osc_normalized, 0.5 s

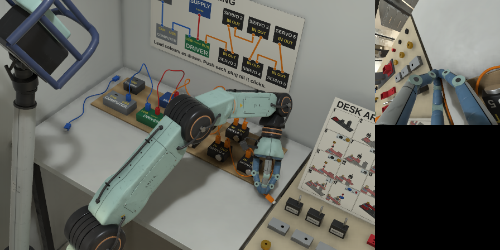R 432 -251 41, -62 -28 -73, 67 31 -68, 0, tips 0 -4 148, 5 5 149, -7 4 149. Base. Camera -607 -607 1152, 66 40 -64, 56 -83 5

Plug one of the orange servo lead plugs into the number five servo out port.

[-0.084, -0.038, 0.133, -0.054, 0.116, 0.001, 0.92, 0.000, -0.024, 0.017, 0.023, 0.010, 0.020, -0.020, 0.011, 0.018, 0.000, 0.000, 0.000]
